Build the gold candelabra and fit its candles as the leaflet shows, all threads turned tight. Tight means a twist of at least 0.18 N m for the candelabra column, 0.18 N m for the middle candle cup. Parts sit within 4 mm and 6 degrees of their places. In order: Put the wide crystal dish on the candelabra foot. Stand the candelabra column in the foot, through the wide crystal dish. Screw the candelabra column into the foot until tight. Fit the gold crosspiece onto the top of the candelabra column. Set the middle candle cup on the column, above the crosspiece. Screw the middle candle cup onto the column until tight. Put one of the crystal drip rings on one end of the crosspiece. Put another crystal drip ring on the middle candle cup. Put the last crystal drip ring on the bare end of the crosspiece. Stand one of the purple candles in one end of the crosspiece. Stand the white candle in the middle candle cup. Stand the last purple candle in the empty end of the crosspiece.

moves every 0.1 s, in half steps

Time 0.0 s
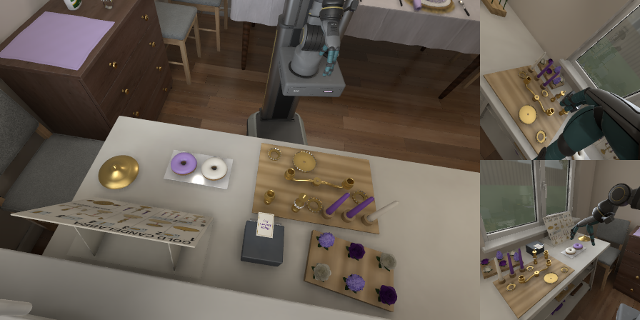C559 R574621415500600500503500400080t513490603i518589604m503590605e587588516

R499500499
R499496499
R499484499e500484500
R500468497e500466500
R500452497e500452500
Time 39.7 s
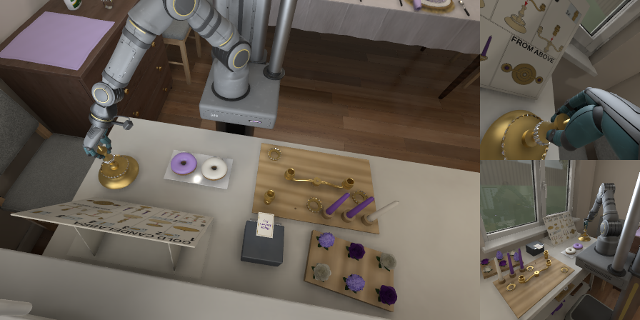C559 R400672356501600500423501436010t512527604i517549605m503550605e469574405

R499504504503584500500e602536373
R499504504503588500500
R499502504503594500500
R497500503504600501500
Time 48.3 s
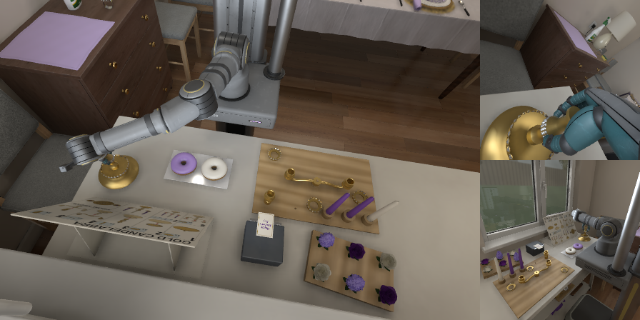C559 R399678356500600499464501593028t512518604i517560605m503559605e480620369

R501500499501450499500t500498500i500502500m500502500e556490487
R503500497500422500500t500495500i500505500m500506500
R501498499500400500500t501494500i500506500m500507500
R501498499501388501500m501506500
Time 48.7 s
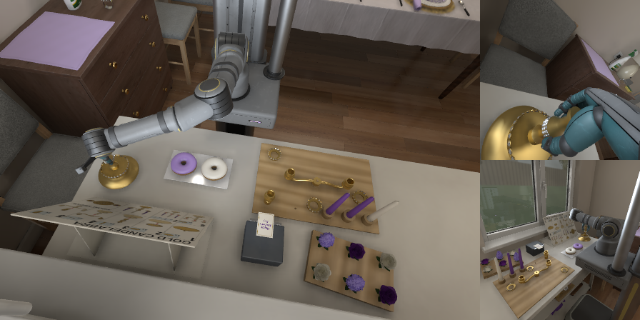C559 R399678356501600499427501568037t512514604i517564605m503564605e492615367

R501500501501386501500m501503500
R501502501501384501500t500499500
R502502504500388500500
R500500503499400501500
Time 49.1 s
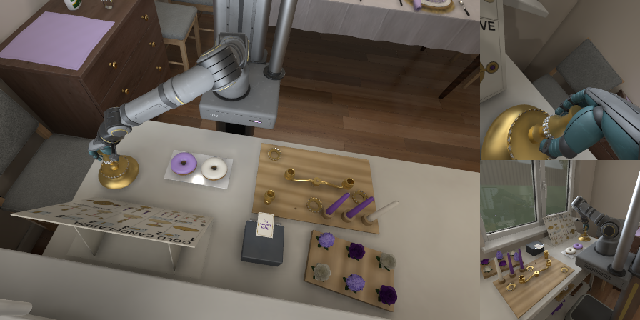C559 R400679356502600501400502500042t513512604i517567605m504567605e491593375

R499496499499416501500
R500494497499426501500
R499494499499428501500e394458628
R497492497499428501500
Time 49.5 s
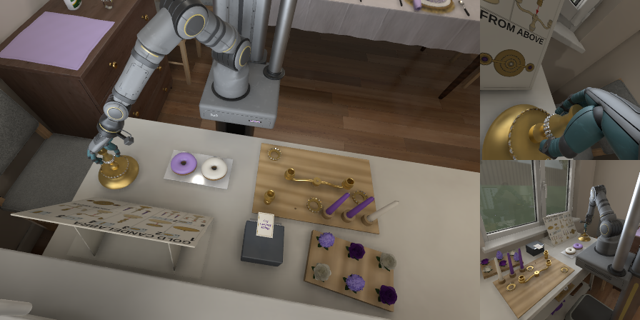C559 R400679356501600501413501451043t513512604i517567605m504567605e470577398

R497494497499428501500
R497494497497422500500e431514589
R499498499499406499500
R499500499499392499500
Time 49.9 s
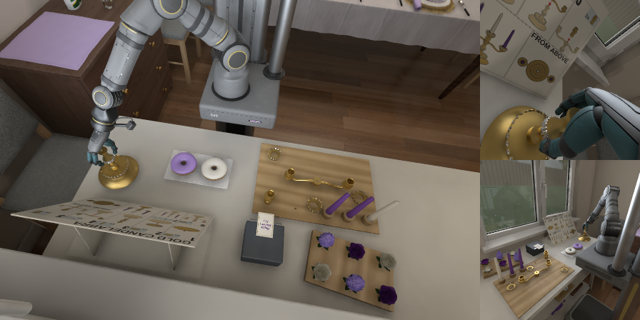C559 R399678356499600501449500414043t513512604i517567605m504567605e457579414

R500502500499386499500
R500502503500384497500
R500502503500384497500
R500502503500392497500
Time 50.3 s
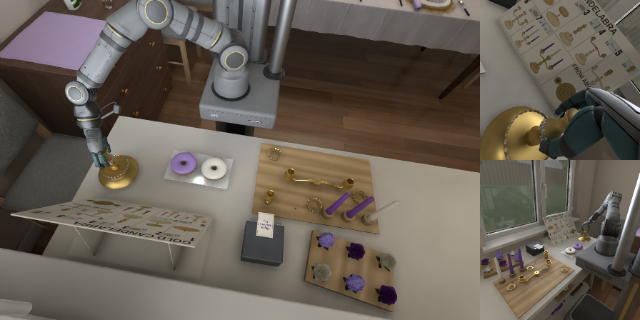C559 R399678356499600500522500402043t513512604i517567605m504567605e447590417

R500504503501408499500
R501502501501434499500
R503500500501466499500
R503500500500488500500
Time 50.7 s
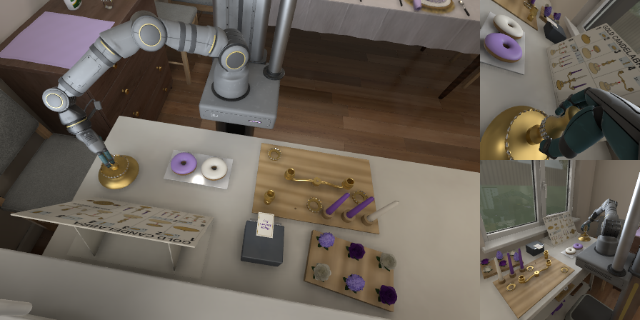C559 R399678356500600500563500423043t513512604i517567605m504567605e442602413

hold
R500500500
Rt500503500i500498500m500498500
Rt500505500i500495500m500495500
R501500499500502500500t500505500
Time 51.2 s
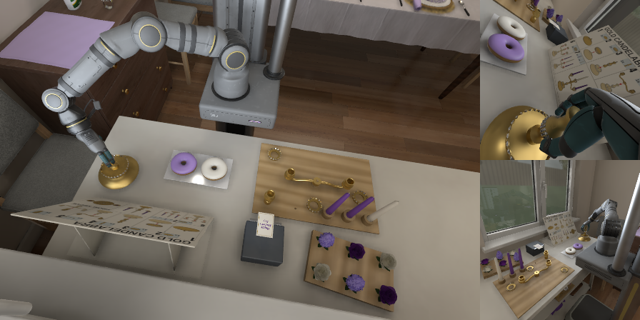C559 R399678356499600500564500423039t513513605i517565605m504565605e442602413

R501500499500504500500t500505500i500495500m500495500
R501498499500506500500t500504500i500496500m500495500
R501498499500510500500t500504500i500496500m500495500
R500498500500514500500t500499500i500496500m500495500
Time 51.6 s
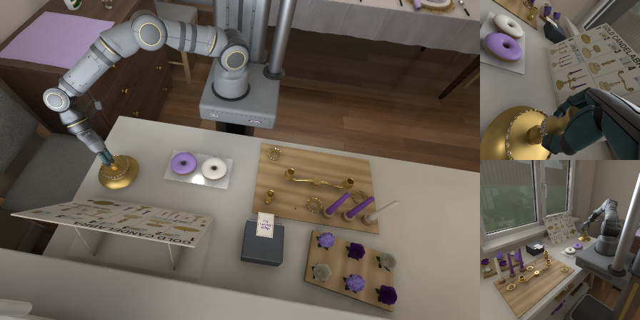C559 R399678356500600500561500421029t513517605i517560605m504559605e442601413

R500500500500530500500t500499500i500495500m500495500
R500500500500550500500t500504499i500499499m500499499
R499498499500576500500t501512498i500496499m500498499
R499498499500598500500t502518496i500493498m500497498
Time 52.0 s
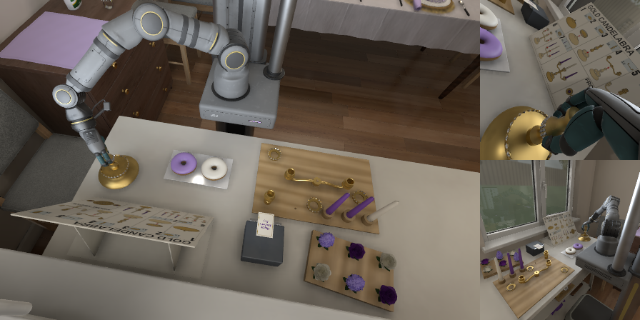C559 R399678356500600500535500406027t512518604i518558605m504557605e445593416

R500498497500610500500t502518496i500491498m500495498
R501498499500614500500i499490498m500494498
R500498497500612500500
R500500497500612500500t503517496
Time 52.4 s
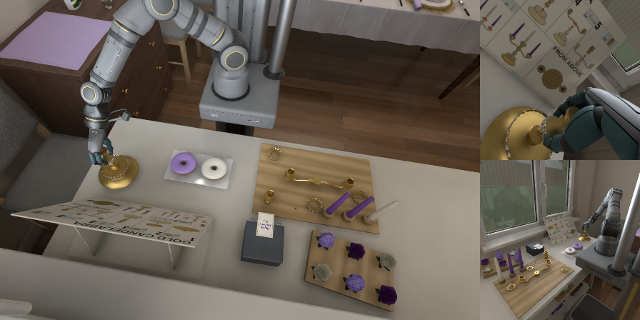C559 R399678356500600500464500407025t512519604i518557605m503557605e454581417

R500500497501598501500
R501502499501584501500
R501502499501572501500
R501504499501570499500e592514381
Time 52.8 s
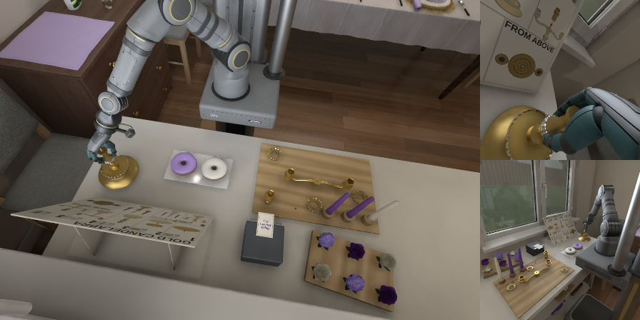C559 R399678356500600500418500443025t512520604i517558605m503557605e467577403

R500502497501568499500
R500502497503570500500
R500502497503576503500
R500500497503592503500
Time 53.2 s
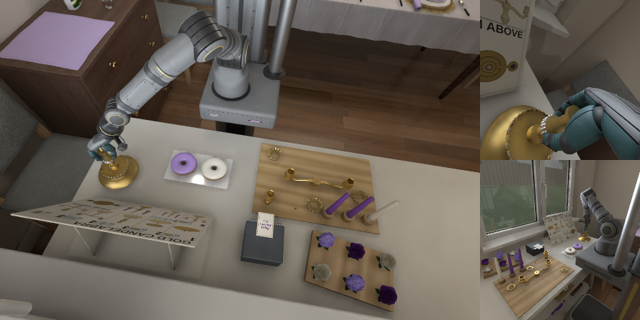C559 R399678356502600499401501486025t514520605i517558605m503557605e486587379

R498498496503604503500
R500498494504612501500
R498500496504614501500
R498500496503614500500
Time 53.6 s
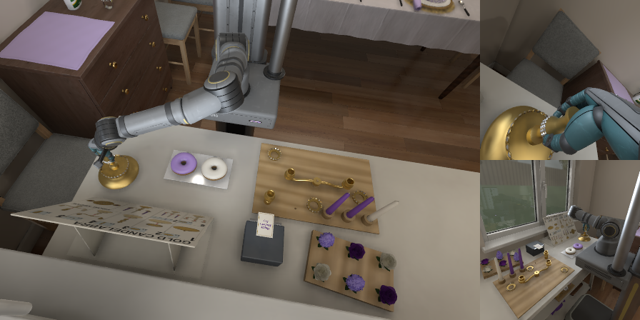C559 R399678356501600499415501553025t512519605i517558605m503557605e495613367

R500500497503606500500
R500500497503592500500
R501500499503566500500
R501500499503536500500
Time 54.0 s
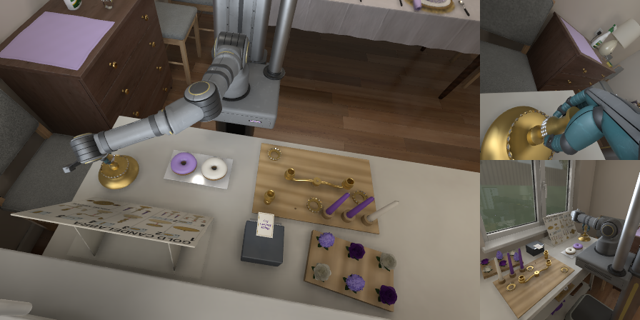C559 R399678356500600499461501592025t511520604i517558605m503558605e481621368

hold
hold
hold
Rt503509498i500494498m500497499
R500500497501496499500t500501500i500499500m500499500
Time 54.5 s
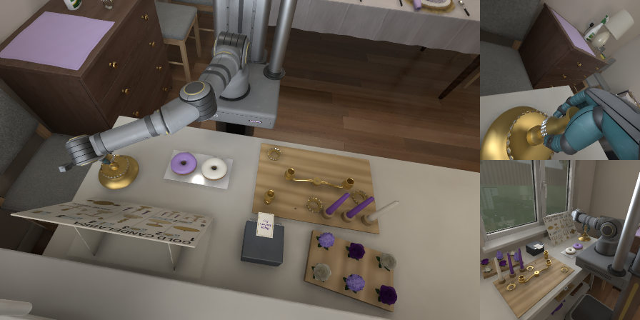C559 R399678356499600499467500594026t511519605i517558605m503558605e479622369

R500500497501494499500t500499500i500501500m500501500
R501500499501488499500t500498500i500502500m500502500
R501500499501470499500t500498500i500502500m500502500
R501500499501450499500t500498500i500503500m500503500
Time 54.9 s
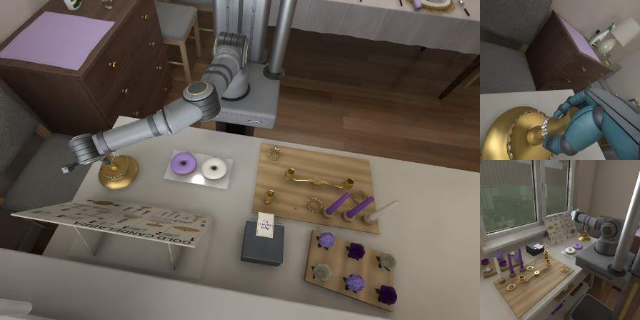C559 R398678356500600499455501589031t510517605i517560606m503560605e482621368

R503500497501422499500t501494500i500507500m500507500
R503500497500402500500e582456492
R501498499501388501500t502496500
R501498501501384501500
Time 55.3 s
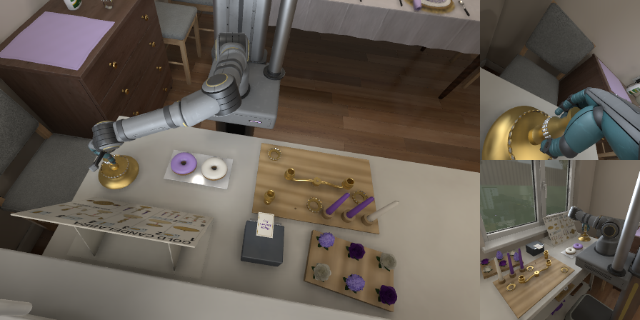C559 R399678355501600500411501545042t512512605i517567606m503567606e495613367

R500500503501384501500
R502504504500388500500
R500500503499402501500
R499494499499416501500e388390620
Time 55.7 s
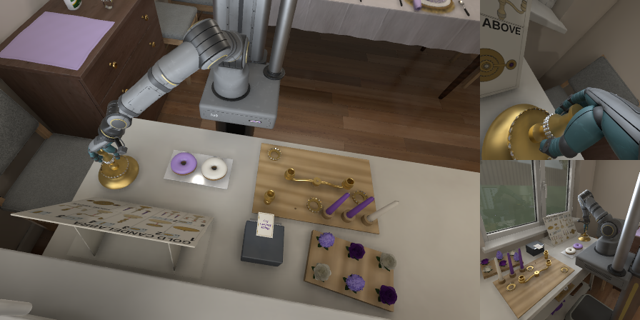C559 R400679356502600500402502478042t512512605i517567606m503567605e486587379

R499494499499426501500
R499494499499428501500e391454628
R496492499499428501500
R496492499499426501500
